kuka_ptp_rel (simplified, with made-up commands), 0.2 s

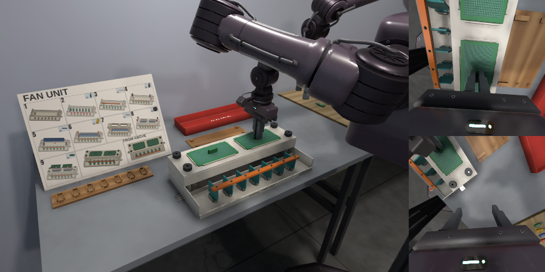R joints 130 41 -119 124 -73 23 119, 398 -158 215, 0 0 -100, 77 -64 0, 70. L joints 105 18 -113 105 -68 9 76, 423 36 98, 0 0 -100, 98 -18 0, 7. Torso joints 703. Base. Camera -76 700 569, 66 -56 -51, -65 -76 1

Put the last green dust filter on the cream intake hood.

L: PTP_REL {A1 -0.11, A2 0.00, A3 -0.07, A4 -0.04, A5 0.08, A6 -0.11, A7 -0.04}
L: GRIP(19.7)
